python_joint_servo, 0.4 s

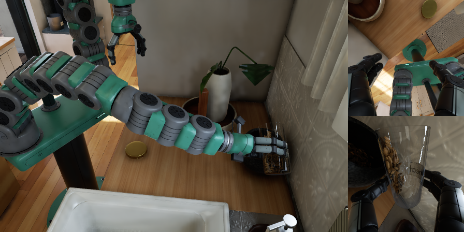R joints -32 18 16 13 62 9 -59, 942 113 1057, 73 59 -35, 55 -21 81, 62, tips 0 -39 145, 12 40 146, -12 39 146. L joints -9 -3 -3 22 6 33 87, 370 133 1192, 0 0 -100, -22 -98 0, 100, tips 0 59 145, 12 -58 147, -12 -58 147. Camera 1010 -478 1600, -45 64 -62, 81 58 1
right.servo_j([-0.567, 0.316, 0.273, 0.220, 1.077, 0.148, -1.024])
right.gripper.move(0.062)
right.move_thumb(0.000, -0.039, 0.145)
right.move_index(0.012, 0.040, 0.146)
right.move_middle(-0.012, 0.039, 0.146)
left.servo_j([-0.159, -0.052, -0.054, 0.392, 0.108, 0.577, 1.513])
left.gripper.move(0.100)
left.move_thumb(0.000, 0.059, 0.145)
left.move_index(0.012, -0.058, 0.147)
left.move_middle(-0.012, -0.058, 0.147)

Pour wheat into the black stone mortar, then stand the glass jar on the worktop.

right.servo_j([-0.439, 0.288, 0.249, 0.254, 1.023, 0.232, -0.874])
right.gripper.move(0.047)
right.move_thumb(0.000, -0.003, 0.133)
right.move_index(0.012, 0.010, 0.139)
right.move_middle(-0.012, 0.008, 0.139)
left.gripper.move(0.101)
left.move_thumb(0.000, 0.060, 0.145)
